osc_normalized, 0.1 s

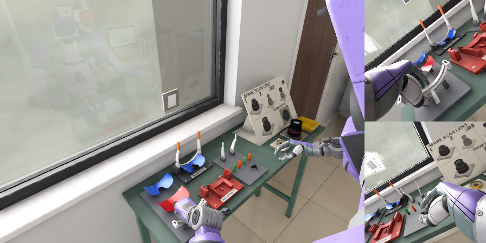R 326 -435 106, 52 71 -47, 81 -59 0, 16, tips 15 31 124, 23 62 125, 6 63 125, -10 41 66. L 490 14 34, 19 -7 -98, -93 31 -20, 28, tips 15 -25 125, 23 -68 126, 6 -68 126, -10 -40 66. Base. Camera 137 398 759, 57 -64 -51, -77 -64 -6

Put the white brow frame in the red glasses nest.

[0.000, 0.000, 0.000, 0.000, 0.000, 0.000, 0.66, 0.000, 0.000, 0.000, 0.000, 0.000, 0.000, 0.000, 0.000, 0.000, 0.000, 0.000, 0.000, 0.000, 0.000, 0.000, 0.000, 0.000, 0.000, 0.41, 0.000, 0.000, 0.000, 0.000, 0.000, 0.000, 0.000, 0.000, 0.000, 0.000, 0.000, 0.000, 0.000, 0.000, 0.000]
